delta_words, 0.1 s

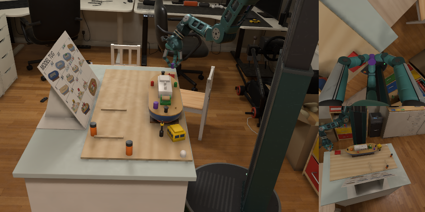R 113 657 1573, 0 100 0, 97 0 24, 15, tips 0 -16 151, 14 8 151, -13 7 151. Base. Camera 716, 3 51 86, 100 -6 0

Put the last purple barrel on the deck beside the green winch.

R up 48 near 1 tipaway 0 close 15t500507497i490495494m510495495 B500500500
